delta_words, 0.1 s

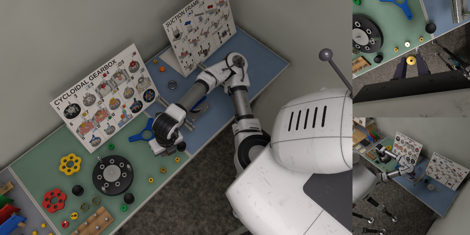R -24 1028 379, 0 100 0, 86 0 50, 25. Base. Camera 1227, 1 89 45, 100 -1 0

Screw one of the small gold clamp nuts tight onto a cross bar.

R right 9 up 4 away 40 ccw 10 close 25 B500500500
